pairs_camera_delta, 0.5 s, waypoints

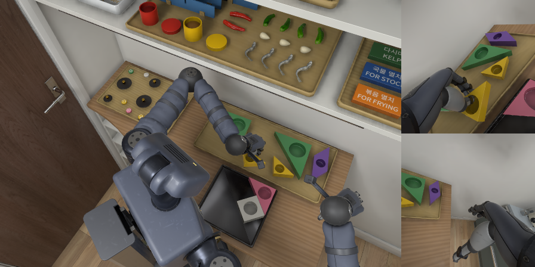R 425 233 970, 3 51 86, 84 -48 26, 96, tips 15 -12 123, 21 106 124, 4 106 125, -13 107 122, -28 104 102. L 215 85 1231, 4 51 86, -74 59 -31, 0, tips 15 -38 124, 23 -53 125, 7 -52 125, -10 -42 56, -22 -41 51. Base. Camera 2043, -3 -51 -86

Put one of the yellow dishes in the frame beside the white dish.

R: position x=+0 y=+0 z=+0 thumb thumb_x=+0 thumb_y=+0 thumb_z=+0 | L: position x=-47 y=+115 z=-34 rotation rx=-0.9 ry=-10.1 rz=-16.2 grip=+1 thumb thumb_x=+1 thumb_y=-14 thumb_z=-5 index index_x=-2 index_y=+8 index_z=-3 middle middle_x=-1 middle_y=+6 middle_z=-3 ring ring_x=+0 ring_y=+0 ring_z=+0 little little_x=+1 little_y=+0 little_z=+0 | base forward=+0 left=+0 turn_left=+0.0
